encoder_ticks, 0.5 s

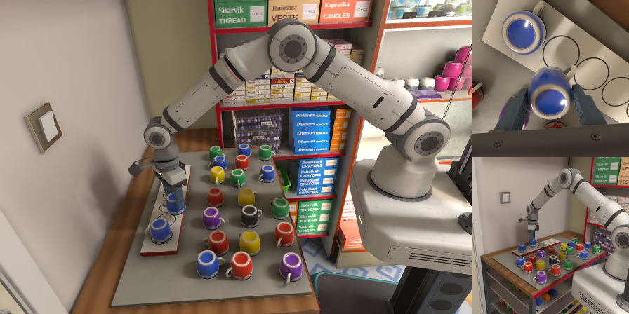R joints -12 51 77 0 52 -41, 695 132 909, -1 0 -100, 79 -61 0, 54. Torso joints 539. Base. Camera 366 706 1441, 20 -83 -53, -98 -21 -4
1914,2629,2924,2046,2642,1584,54,539,0,0,2048

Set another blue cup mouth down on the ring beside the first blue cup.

1909,2704,2795,2051,2692,1472,44,539,0,0,2048
